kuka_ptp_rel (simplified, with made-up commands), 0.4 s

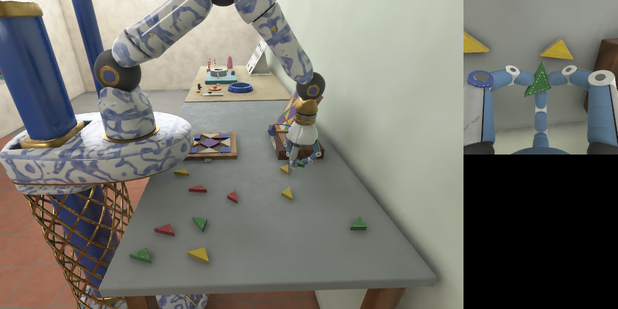R joints 3 49 2 93 4 39 -61, 560 1 47, -2 7 -100, 55 83 5, 21, tips 0 -19 132, 16 9 132, -16 9 132. Torso joints 581. Base. Camera 346 -689 470, 1 87 -49, 100 -2 -1

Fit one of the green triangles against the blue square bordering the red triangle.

PTP_REL {A1 1.43, A2 -8.75, A3 2.11, A4 20.49, A5 -4.06, A6 -10.81, A7 -13.47}
GRIP(6.5)
